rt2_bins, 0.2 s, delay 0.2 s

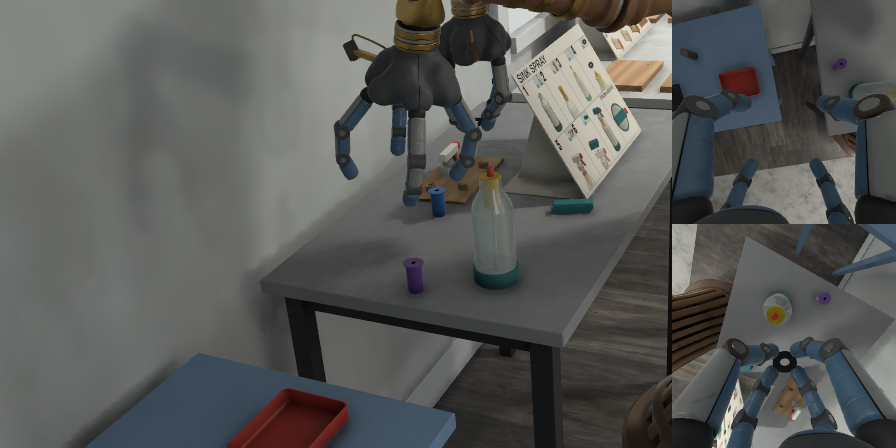R 576 34 290, 1 -1 -100, 59 -81 1, 31, tips 0 -24 179, 26 0 179, 0 27 179, -26 0 178. L 734 339 336, 17 -12 -98, -1 -99 12, 128, tips 0 74 179, 74 0 179, 0 -74 179, -73 0 179. Base. Camera 832 1551 809, 1 -91 -41, -99 5 -13

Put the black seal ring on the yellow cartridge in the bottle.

0 126 140 134 126 127 136 234 128 128 128 128 128 128 128 128 128 128 128 128 128 128 128 128 128 128 88 128 128 128 128 128 128 128 128 128 128 128 128 128 128 128
